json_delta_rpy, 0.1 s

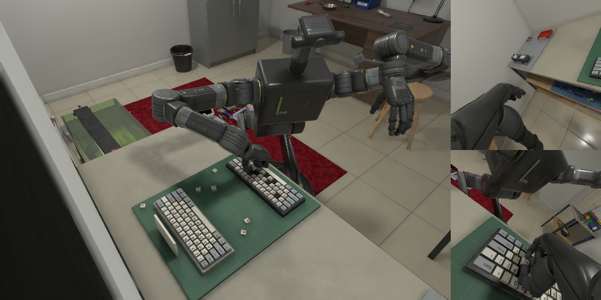R 405 -217 41, 0 0 -100, -49 87 0, 4, tips 18 32 107, 18 59 108, 6 44 69, -9 41 61, -21 40 55. L 458 172 243, 0 0 -100, -100 0 0, 96, tips 15 12 123, 21 -106 124, 4 -106 125, -13 -107 122, -28 -104 102. Base. Camera 1112 -401 754, -75 9 -65, 13 99 -2

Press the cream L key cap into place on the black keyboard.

{"right": {"grip": 0.01}}
